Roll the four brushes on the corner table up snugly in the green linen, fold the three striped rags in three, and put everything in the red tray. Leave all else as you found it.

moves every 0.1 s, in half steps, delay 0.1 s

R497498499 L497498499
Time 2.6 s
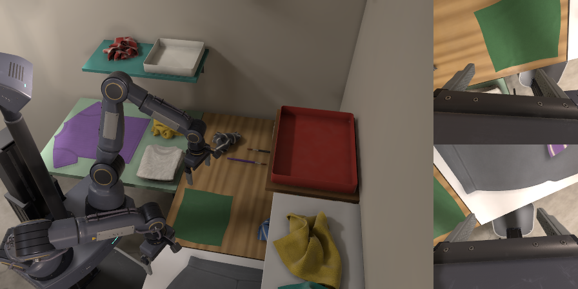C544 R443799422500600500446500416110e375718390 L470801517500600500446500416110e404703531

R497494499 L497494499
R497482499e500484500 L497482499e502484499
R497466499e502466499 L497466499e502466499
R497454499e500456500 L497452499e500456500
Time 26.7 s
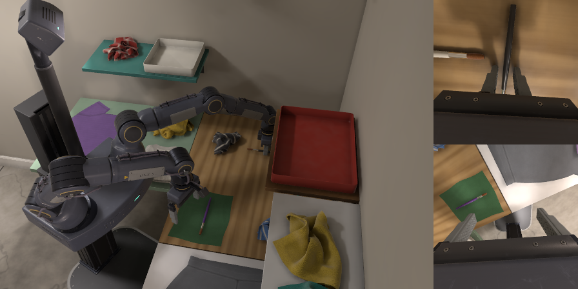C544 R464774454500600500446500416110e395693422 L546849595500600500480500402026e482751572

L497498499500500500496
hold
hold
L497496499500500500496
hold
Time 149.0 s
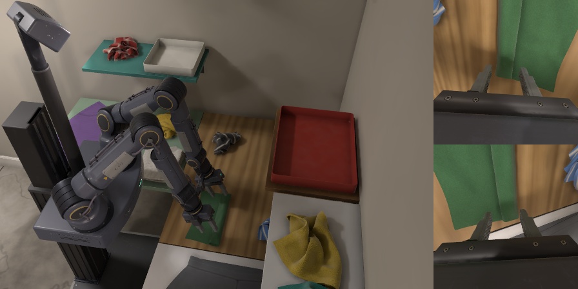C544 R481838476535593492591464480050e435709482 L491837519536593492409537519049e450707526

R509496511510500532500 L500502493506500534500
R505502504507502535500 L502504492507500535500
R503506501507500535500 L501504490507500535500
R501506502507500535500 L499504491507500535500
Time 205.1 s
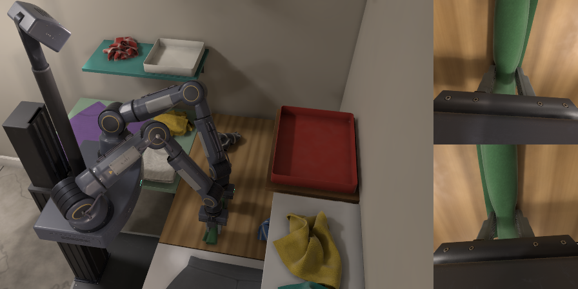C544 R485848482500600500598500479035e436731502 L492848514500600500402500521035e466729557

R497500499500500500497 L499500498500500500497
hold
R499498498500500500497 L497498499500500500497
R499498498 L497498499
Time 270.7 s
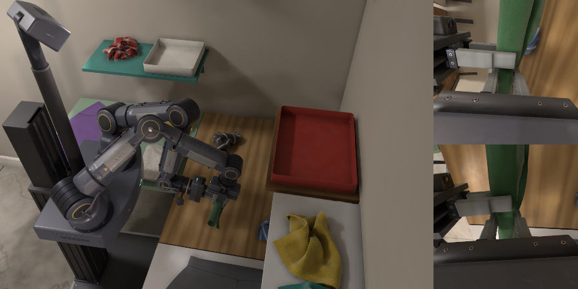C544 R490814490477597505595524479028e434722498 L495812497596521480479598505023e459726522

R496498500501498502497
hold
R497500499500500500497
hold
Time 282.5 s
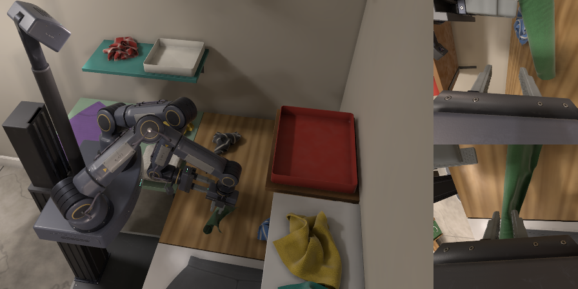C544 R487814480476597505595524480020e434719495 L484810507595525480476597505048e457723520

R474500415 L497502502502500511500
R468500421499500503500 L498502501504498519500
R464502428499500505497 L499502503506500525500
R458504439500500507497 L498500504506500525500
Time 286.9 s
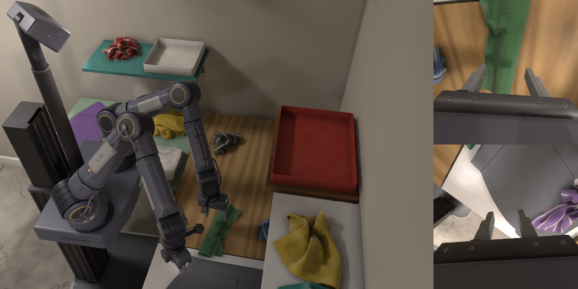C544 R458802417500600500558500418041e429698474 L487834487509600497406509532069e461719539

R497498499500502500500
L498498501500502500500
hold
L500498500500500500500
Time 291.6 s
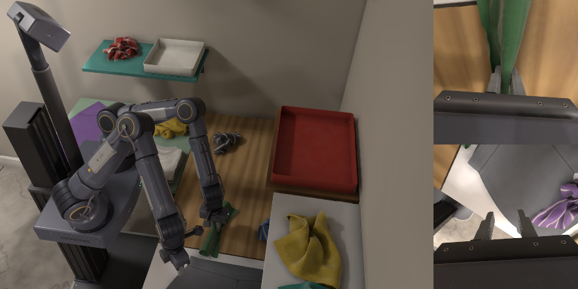C544 R457802416500600500555500416041e429699474 L487848484505600499406505533014e465731533

hold
hold
hold
hold
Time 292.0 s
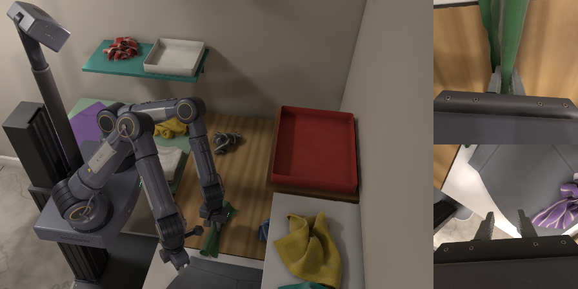C544 R457802416500600500555500416041e429699474 L487848484505600499406505533013e465730533

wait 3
L497500502
L497498502
L498496501
L498494501
L498492501
L498492501
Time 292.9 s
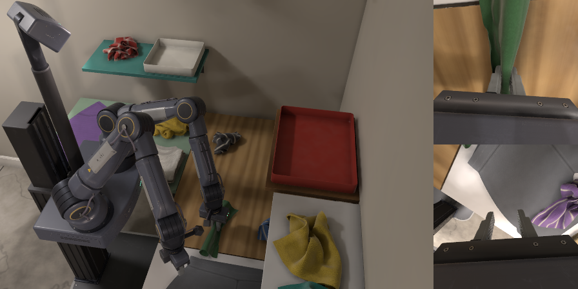C544 R457802416500600500555500416041e429699474 L487848484505600499406505533013e465730533

L500490500
L498488501
L498486501
L497486499
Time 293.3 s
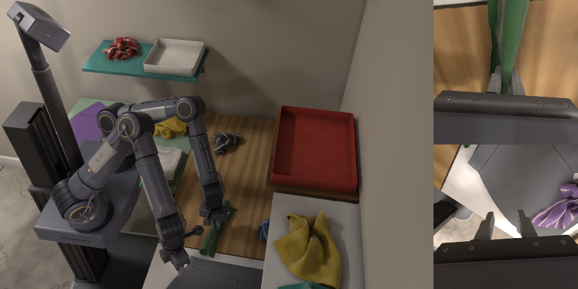C544 R457802416500600500555500416041e429699474 L487846484505600499406505533013e464729534

L499486498
L498486501
L498482501
L498480501
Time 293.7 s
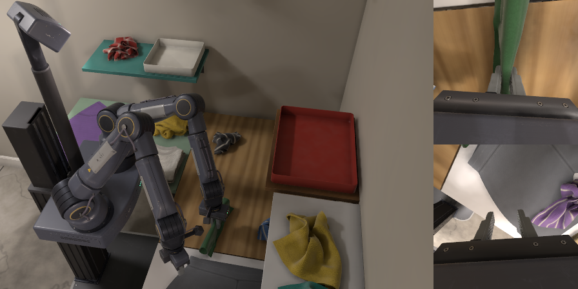C544 R457802416500600500555500416041e429699474 L487843484505600499406505533013e464727535

L498478501
L498478501
L497476499
L497476499
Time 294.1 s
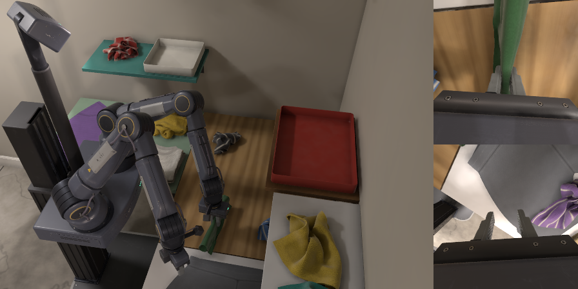C544 R457802416500600500555500416041e429699474 L487839484505600499406505533013e463724536

L498478501
L501478502
L500478500
L497480499
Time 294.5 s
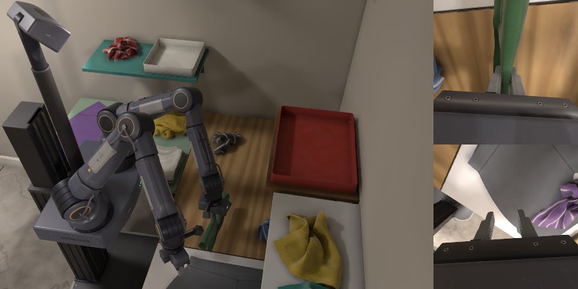C544 R457802416500600500555500416041e429699474 L487834484505600499406505533013e462721537

L498486501
hold
L498498501
hold
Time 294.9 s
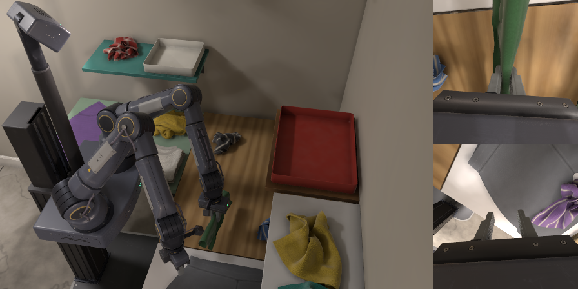C544 R457802416500600500555500416041e429699474 L487832484505600499406505533013e461719538

hold
hold
R499500503500498500500 L502498511500498500500
R501502506501494497500 L505496520501498502500
R505504509502494496500 L509496527499498503500
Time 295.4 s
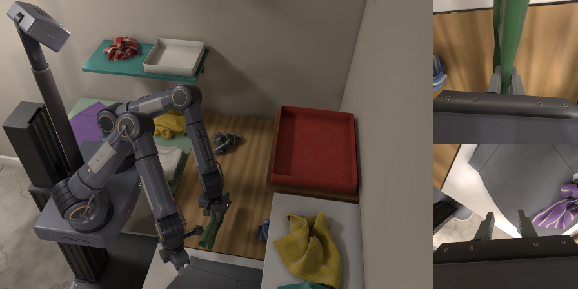C544 R457802416500600500555500416041e429699474 L487832485505600499406505533013e461719538

R506504510502494496500 L510496529500496504500
R506504510502494496500 L511494533
R506504513502494496500 L513494537502498503500
R507506512501494497500 L514494538502498503500
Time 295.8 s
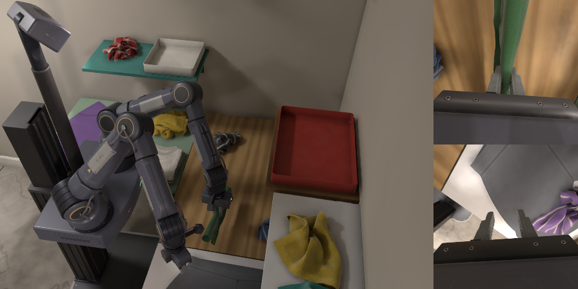C544 R459803418503600502559500419041e428698473 L490831491502600499405502531013e462719543

R509506515501494497500 L515496540502496503500
R514506519504490495500 L516496542502496503500
R517506525506488494500 L517496548500498504500e506510541
R522508529506486494500 L519496554501498506500
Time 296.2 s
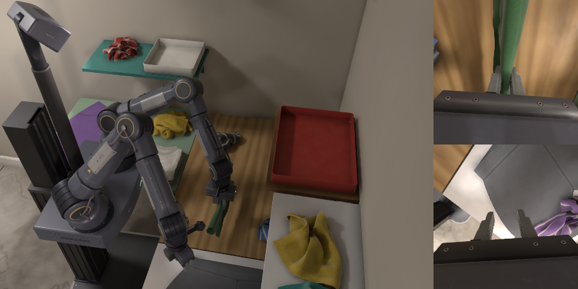C544 R461804421505600504563500422041e428698473 L493830500499600501404499529013e462719549

R526510538506486494500 L519496559501498506500
R531510544508486493500 L521496562501498506500
R535510546508486493500 L524496567501498506500
R537512550506486494500 L525496569503496505500
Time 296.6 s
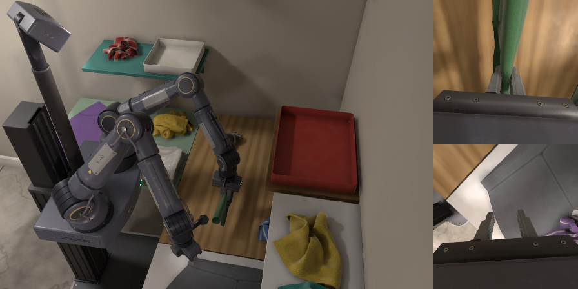C544 R467807429508599509571500429041e428698473 L498830512495600501404495527013e463721558

R537512553506486494500 L524496570503496505500
R538510554508486493500 L523496568503498505500
R537512553508486493500 L523496568501498506500
R535512549506486494500 L522496564501498506500
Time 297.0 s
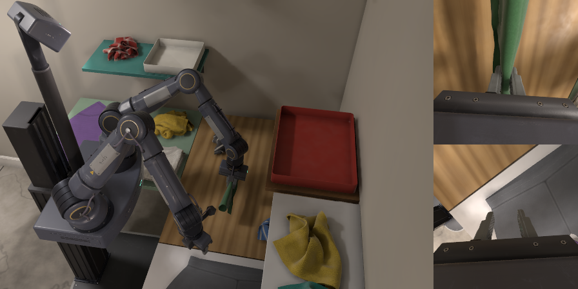C544 R476809440511598515578501437041e429699475 L503829527490599503404490525013e463722566

R532510549506486494500 L522498564503498505500
R529510548509488495500 L518498561503498505500
R529510548509488495500 L517498560500498504500
R529508548509488495500 L517498560500498504500
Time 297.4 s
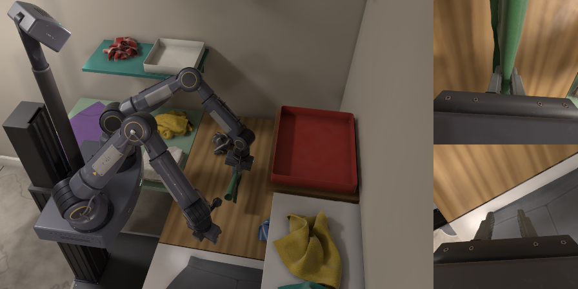C544 R483812451513597521584500445041e431702476 L508829540486599504404485524013e462725572

R529508548509490495500 L516498561503498505500
R527510549509490495500 L516498561503498505500
R528510551509488495500 L518498561500500504500
R527510549510488497500 L516498558500500504500
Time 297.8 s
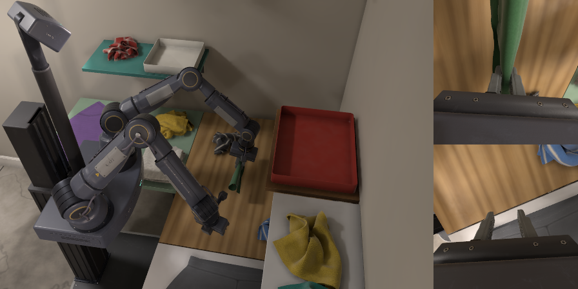C544 R489814462514595528588501452041e433705477 L512829554482598504404481522013e462728577

R527510549510490497500 L516498558503498505500
R526508547509490495500 L515498556503498505500
R523508545509488495500 L513498553500498504500
R520508541510488497500 L513498548500500504500
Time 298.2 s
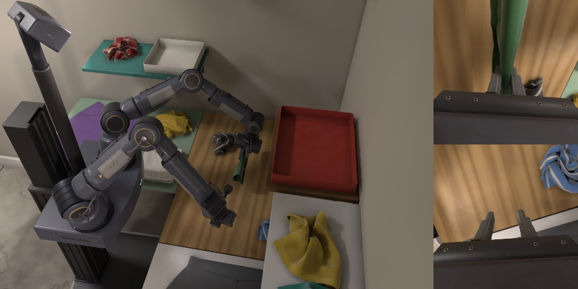C544 R496817472514593535592501460041e436708477 L516829566478597505405477521013e463733581

R521506539510488494500 L514496546502500503500
R519506535510490494500 L512498542503498505500
R516506530509490495500 L507498535503498505500
R510502517 L502498520
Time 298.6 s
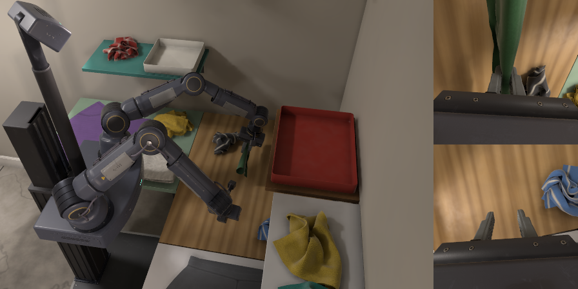C544 R501819481514589543595500468041e439712477 L519829577474597505406474520013e464738582

R502500503502498499500
hold
hold
hold
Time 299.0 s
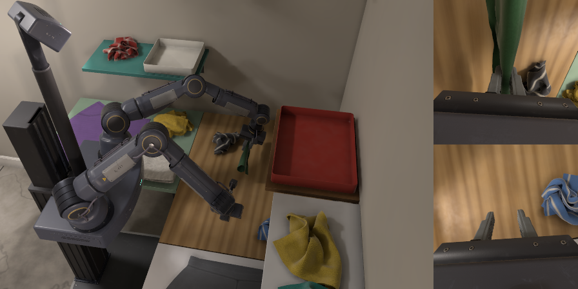C544 R502819483514588545596500471041e440713476 L520829579473596506406473520013e464739582

hold
R497498499
hold
hold
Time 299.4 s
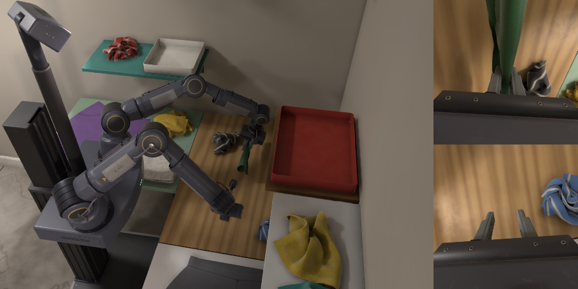C544 R502819483514588545596500471041e440713476 L520829579473596506406473520013e464739582

L497506499499500503500
L497516499500500504500
L495520499500500504500
L495518499502500503500
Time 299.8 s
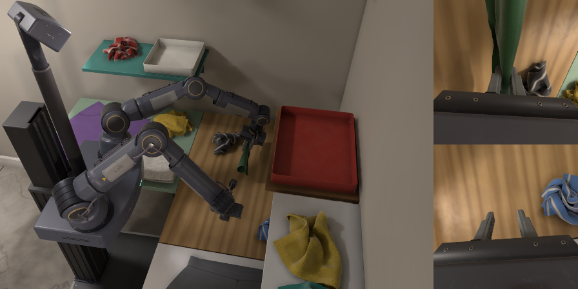C544 R502819483514588545596500471041e440713476 L520831579471596506406471520013e465742581

L493518500502500503500
L495518499502500503500
L495520499500500504500
L495518499500500504500
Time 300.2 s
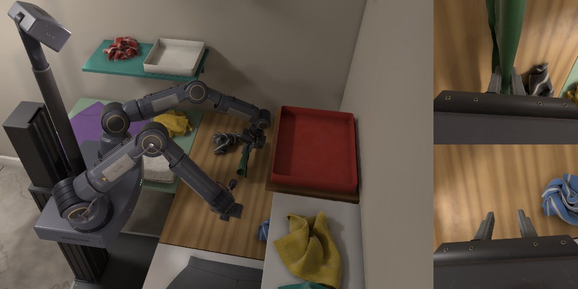C544 R502819483514588545596500471041e440713476 L519836580469595507407468519013e466746580

L497510499
hold
hold
hold
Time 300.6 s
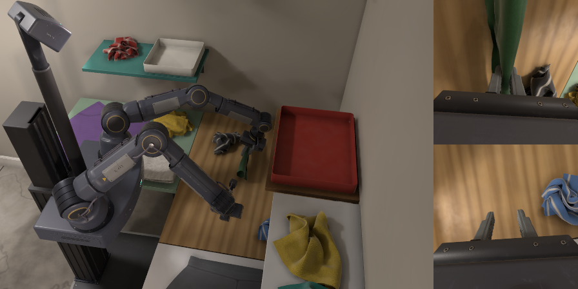C544 R502819483514588545596500471041e440713476 L519839580467594507408466519013e467750579

hold
hold
hold
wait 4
L510496497497500488500
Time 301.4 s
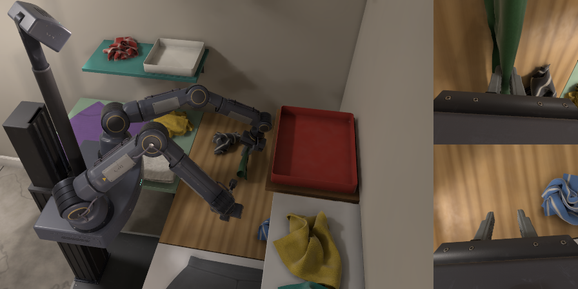C544 R502819483514588545596500471041e440713476 L519838580467594507408466519013e467750579

L522496494494500475500e487474529
L528492492494500471500
L532492490493500469500
L536492490493500469500
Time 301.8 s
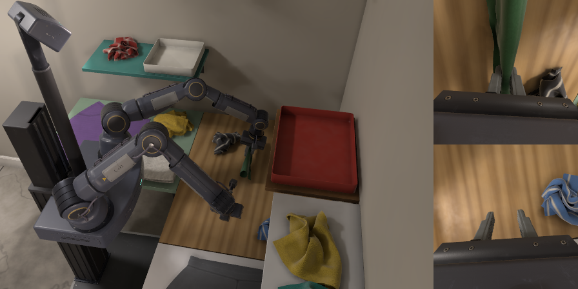C544 R502819484514588545596500471041e440713476 L524838579483598504404482521013e464745583

L536494490493500469500
L534496491493500469500
L533496492494500471500
L531496493494500471500
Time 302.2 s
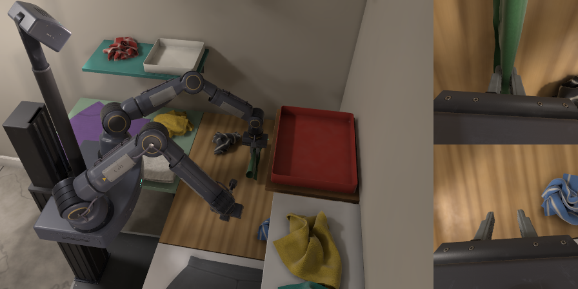C544 R502819483514588545596500471041e440713476 L532837577505600499402505521013e462740588

L530498491495500473500
L528502492496500474500
L528504492494500475500
L528504492493500474500
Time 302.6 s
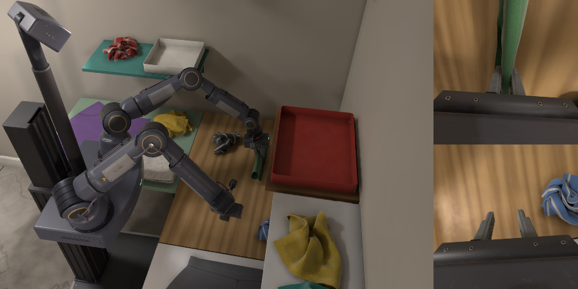C544 R502819483514588545596500471041e440713476 L538838575524597495405525520013e460738590

L524506493493500474500
L516506495496500474500
L510508497494500475500
L503508498495500477500
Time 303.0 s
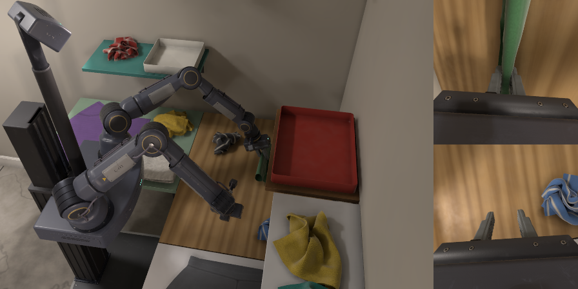C544 R502819483514588545596500471041e440713476 L543840574542590491412543519013e458738593

L499508498495500480500
L496508498496500481500
L495510499496500481500
L496510498498500480500
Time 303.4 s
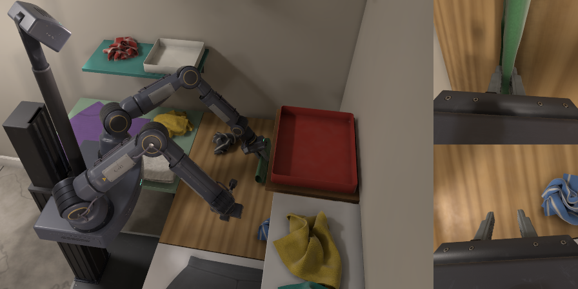C544 R502819483514588545596500471041e440713476 L544842574555583488419556517013e457738594

L497508499497500483500
L495506499497500488500
L492506502498500492500
L491504501499500494500
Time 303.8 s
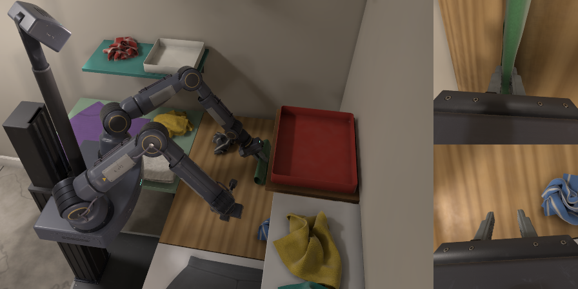C544 R502819483514588545596500471041e440713476 L543845575563576486426565516013e459737592

L493502500500500496500
L493500497500500496500
L492502498500498496500
hold
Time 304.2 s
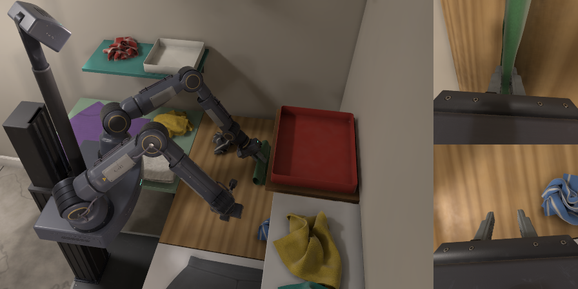C544 R502819483514588545596500471041e440713476 L542846575566574486428568515013e460737590

L497498499
hold
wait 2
L499496498500502500510
L499496498500502500506
